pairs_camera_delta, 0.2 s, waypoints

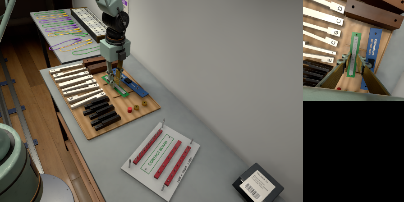R -195 -102 1081, -13 72 69, 71 -41 57, 26. Base. Camera 732, 13 -72 -69

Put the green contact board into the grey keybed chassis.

position x=+0 y=+0 z=+0 rotation rx=-0.1 ry=-0.3 rz=-0.4 | base forward=+0 left=+0 turn_left=+0.0
